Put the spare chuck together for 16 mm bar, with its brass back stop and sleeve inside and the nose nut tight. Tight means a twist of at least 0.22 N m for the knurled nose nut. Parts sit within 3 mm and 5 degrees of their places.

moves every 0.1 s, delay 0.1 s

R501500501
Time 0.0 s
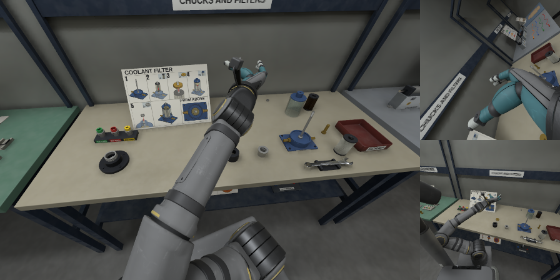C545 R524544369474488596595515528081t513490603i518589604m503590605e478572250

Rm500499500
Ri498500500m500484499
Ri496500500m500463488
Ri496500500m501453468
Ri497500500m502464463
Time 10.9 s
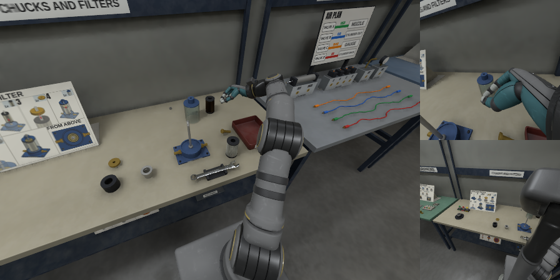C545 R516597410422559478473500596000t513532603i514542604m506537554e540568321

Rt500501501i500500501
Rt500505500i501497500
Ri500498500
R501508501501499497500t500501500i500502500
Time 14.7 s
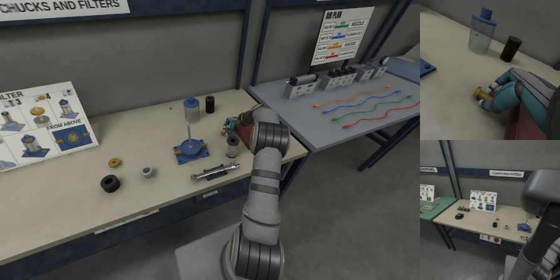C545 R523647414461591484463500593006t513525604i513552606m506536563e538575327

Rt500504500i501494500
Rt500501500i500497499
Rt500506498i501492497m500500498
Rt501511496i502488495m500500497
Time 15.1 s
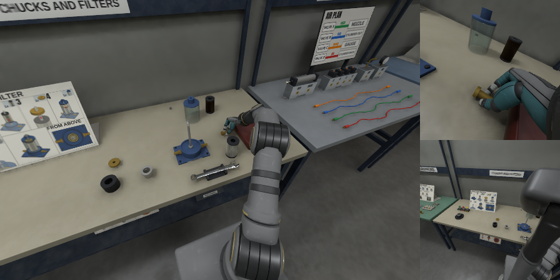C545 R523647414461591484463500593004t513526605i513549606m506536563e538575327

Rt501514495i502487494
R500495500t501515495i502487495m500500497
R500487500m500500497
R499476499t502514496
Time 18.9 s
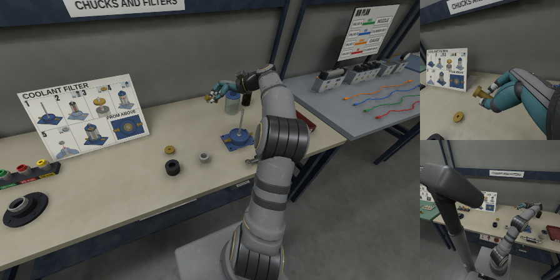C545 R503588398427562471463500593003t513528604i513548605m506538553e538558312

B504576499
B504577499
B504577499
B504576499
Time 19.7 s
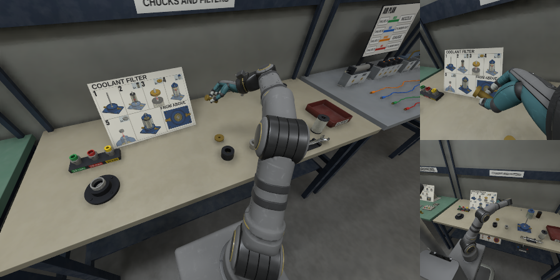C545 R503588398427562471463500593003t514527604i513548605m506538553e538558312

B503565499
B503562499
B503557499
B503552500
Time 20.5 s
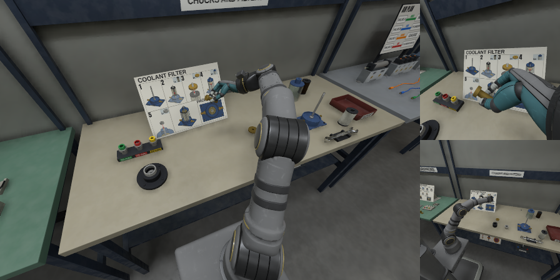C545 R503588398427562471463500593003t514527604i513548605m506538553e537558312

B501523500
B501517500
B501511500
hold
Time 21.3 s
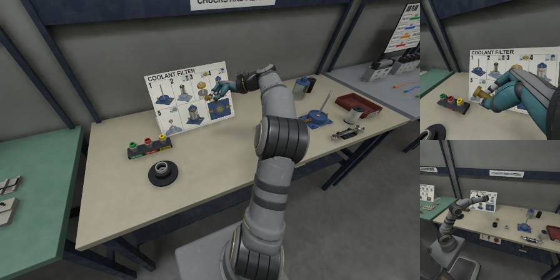C545 R503588398427562471463500593003t514527604i513548605m506538553e534558311

R494512495501500497500
R487525490503500494500
R478541483504500491500
R473551479505499489500
R471557476505499487500
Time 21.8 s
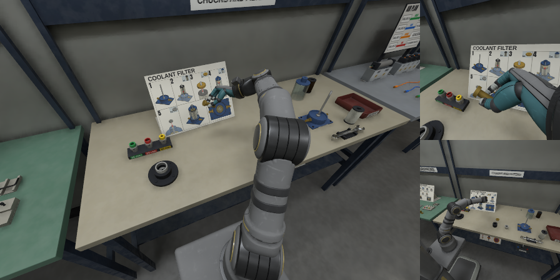C545 R500595395430566472463500593003t514527604i513548605m506538553e533556308

R470560476506499486500
R470560475506500486500
R470560475506500486500t501514495
R470560475506499486500
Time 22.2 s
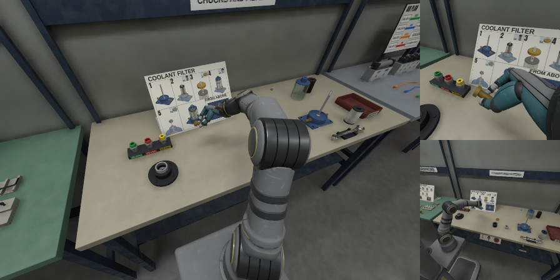C545 R490614388440577476463500593003t514527604i513548605m506538553e529553303

R471559476506499487500
R476556480504499489500
R482550485503500491500
R490541491
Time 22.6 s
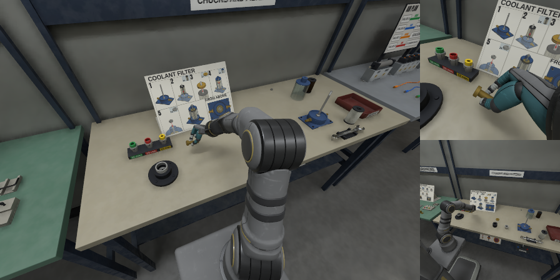C545 R481634381452586481462499592003t513528604i513548605m506538553e526552302

R495531496
R499520499
R500512500
R500506500
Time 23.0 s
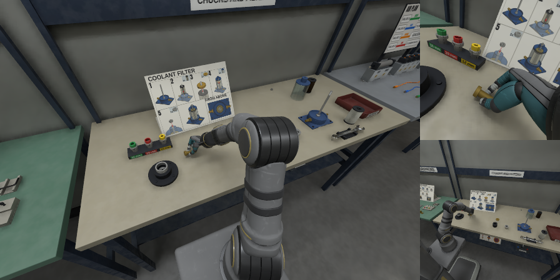C545 R479646379457588482462500592003t513528604i513548605m506538553e526555307

hold
hold
hold
Rt501510497i502489496
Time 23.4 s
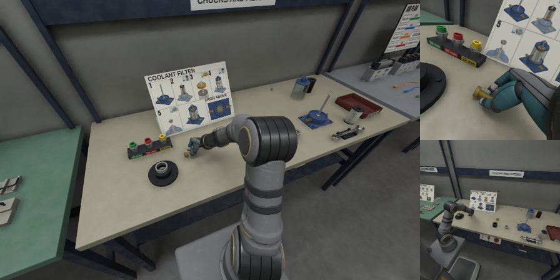C545 R478648379457588482462500592003t513528604i513548605m506538553e526555308

Rt500503499i500496499
Rt500499500i500501500
Rt500499500i500501500
Rt500499500i500502500
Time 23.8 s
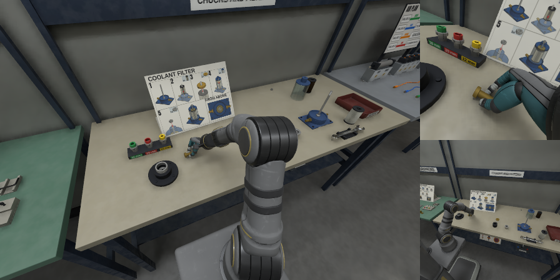C545 R478647379457588482462500592005t513526604i513550606m506538553e526555308

Rt501498500i500502500
Rt500494500i499507500m500500501
Rt500492500i499509499m500501503
Rt500495500m500499506
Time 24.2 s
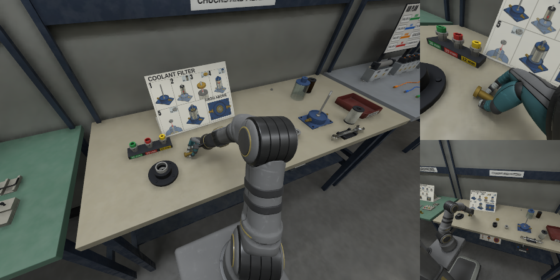C545 R478647379457588482462500592011t513523604i513554606m506538553e526555308

Rt500498500i500504500m500497505
Ri500501500m499499505
R503500502499500504500m499500504
R505500503497500509500m500500502
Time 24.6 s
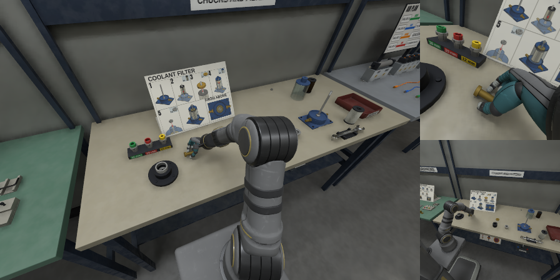C545 R478647379456588482462500592016t513519604i512560605m505536560e526555308

R508500504494500514500m500500502
R509501504492500517500
R510502505491500519500
R511503506491500520500
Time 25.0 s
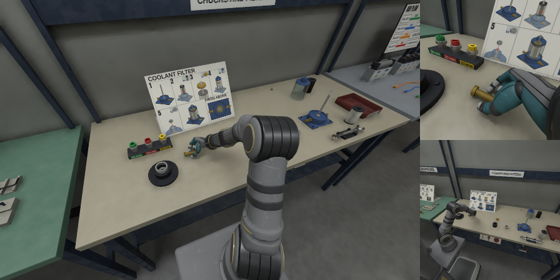C545 R480647380444579477462500592016t513519604i512560605m505536562e529557311

R511504506491500520500
R510504505492500520500
R509504504493500518500
R507504503494500515500
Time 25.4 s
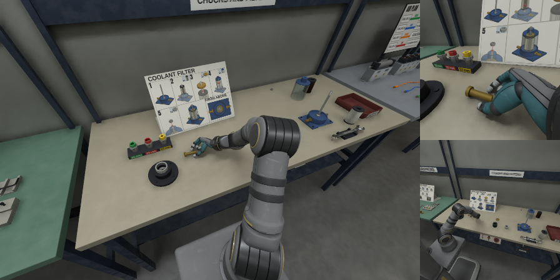C545 R483648381428562470462500592016t513519604i513560605m505536562e534563318

R505503502
Rt499501500
Rt500506499i501494499m500500499
Rt500511498i501489498m500500497
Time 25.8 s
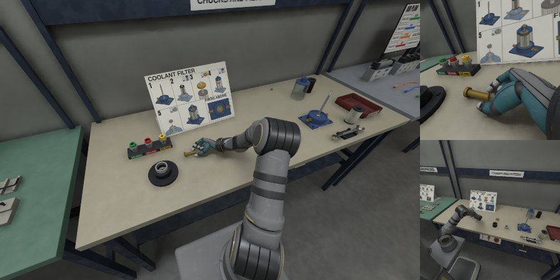C545 R484648382422553468462499592016t514519604i513559605m505536562e538568321

Rt500513497i501487497
Rt499507498i500494498m500500497
Rt499495501i499505501m500500503
Rt499498501i500501501m500500502
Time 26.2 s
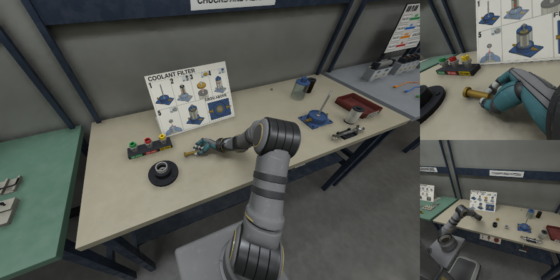C545 R484649381422553468462500592003t514528603i513551603m505536559e538568321

Rt500502500i501497500m500501499
Rt499502500i500498500m500500497
R499497500501500498500
R498492500502500494500m500500498
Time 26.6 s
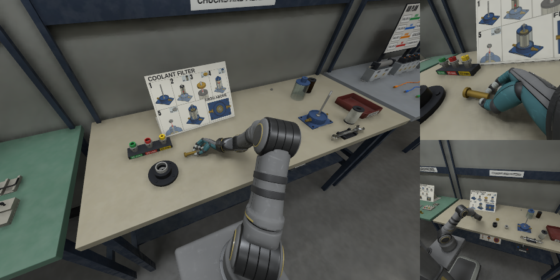C545 R484648381422553468462500592005t514527604i514551604m505536559e538568321

R496486499505500489500
R494481498507500484500t500501500
R493478497509499481500
R491477496509499480500
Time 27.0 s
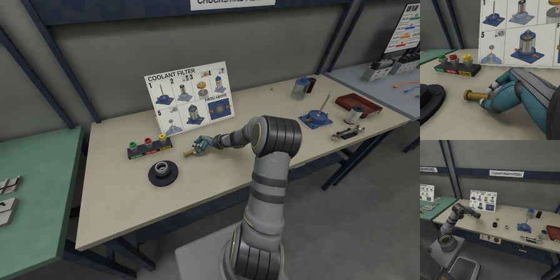C545 R483645381429564471462500592005t513527604i513551604m505537557e535563317

R490477496509499480500
R489477495509499480500t500501500
R488478495509499479500t500502500i500499500
R489481495508499482500t500502501i500500501m500500505
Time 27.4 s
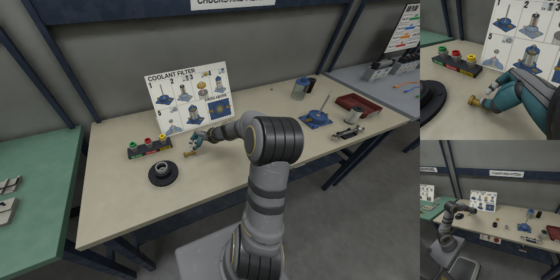C545 R481638380446581477461500592004t513528604i513551604m505537557e529555307

R493487498t500502501i500500501
Rt500503501i500498501
Rt500504500i500497500m500500502
Rt499505500i500496500
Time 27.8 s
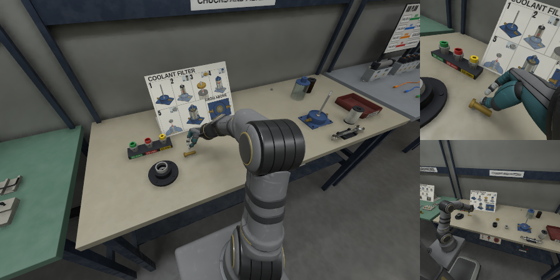C545 R479634379458589482460500592001t513530605i513550605m505537562e525551301

Rt499505500i500495500
R501501501499500501500t500494500i500504500
R503504502498500505500t500487500i499511500
R505507503495500510500t500483500i499515500
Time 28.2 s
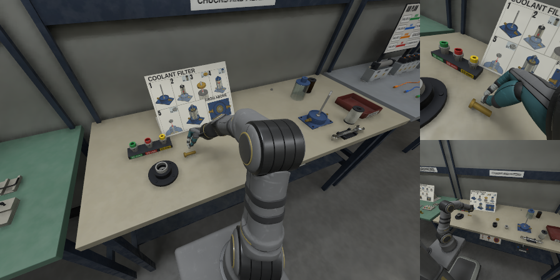C545 R479634379457588481460500592000t513531605i513548605m505536562e525551301

R507511504493500515500
R509513505491499518500
R510515506491499520500
R510516506491499521500
